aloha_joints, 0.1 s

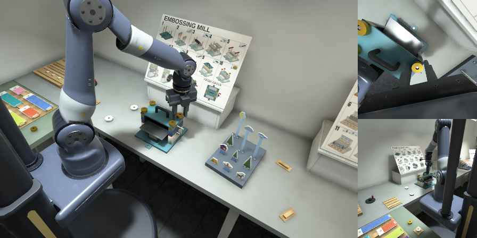R joints 30 23 99 0 58 -85, 395 -193 114, 0 0 -100, 82 -57 0, 35. Torso joints 454. Base. Camera -202 -535 702, 65 38 -66, 54 -84 5
[0.524, 0.409, 1.726, 0.001, 1.004, -1.492, 0.32, 0.454, 0.000, 0.000, 0.000]

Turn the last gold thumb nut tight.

[0.523, 0.410, 1.723, 0.002, 1.007, -1.972, 0.32, 0.454, 0.000, 0.000, 0.000]
